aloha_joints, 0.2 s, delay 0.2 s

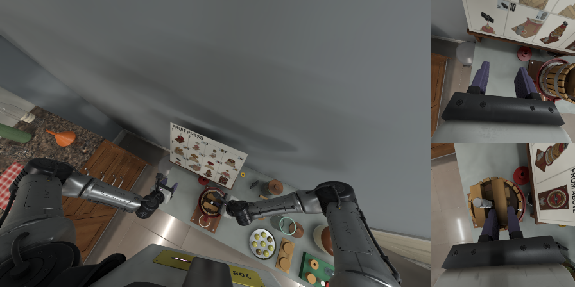R joints 49 27 -126 113 -4 -41 -123, 209 -10 221, 13 57 -81, 97 -23 0, 19. L joints 40 57 -123 122 -32 -64 -69, 241 259 241, 63 -13 -77, -21 -98 0, 50. Torso joints 680. Base. Head 11 69. Camera 215 11 1023, 36 7 -93, 19 -98 0
[0.707, 1.001, -2.152, 2.124, -0.561, -1.124, -1.200, 0.53, 0.848, 0.464, -2.194, 1.972, -0.066, -0.722, -2.154, 0.20, 0.680, 0.000, 0.000, 0.000, 0.195, 1.199]

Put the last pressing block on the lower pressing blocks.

[0.707, 1.001, -2.152, 2.124, -0.561, -1.124, -1.200, 0.53, 0.840, 0.461, -2.193, 1.956, -0.073, -0.712, -2.151, 0.32, 0.680, 0.000, 0.000, 0.000, 0.194, 1.199]
